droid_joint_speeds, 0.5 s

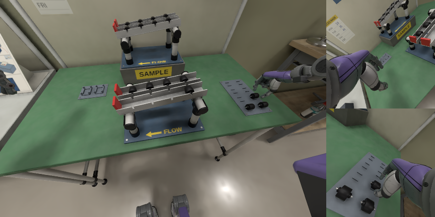R joints 57 96 -47 88 102 -36 -9, 457 -550 909, -1 0 -100, 100 -1 -1, 22, tips 15 20 124, 15 72 126, 7 43 74, -10 40 66. L joints 152 93 -96 125 94 -77 18, 409 330 1097, 0 0 -100, -96 29 0, 46, tips 15 -16 124, 24 -77 125, 7 -77 126, -10 -40 66. Torso joints 405. Base. Head -11 52. Camera 168 -15 1278, 60 -12 -79, -20 -98 0

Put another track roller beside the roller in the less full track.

[-0.05, -0.06, -0.05, -0.03, -0.04, 0.10, 0.01, 0.89, 0.000, 0.015, 0.000, 0.000, -0.008, 0.001, 0.000, 0.000, 0.000, 0.000, 0.000, 0.000, 0.00, 0.00, 0.00, 0.00, 0.00, 0.00, 0.00, 0.52, 0.000, 0.000, 0.000, 0.000, 0.000, 0.000, 0.000, 0.000, 0.000, 0.000, 0.000, 0.000, 0.000, 0.000, 0.000, 0.000, 0.00, 0.00]
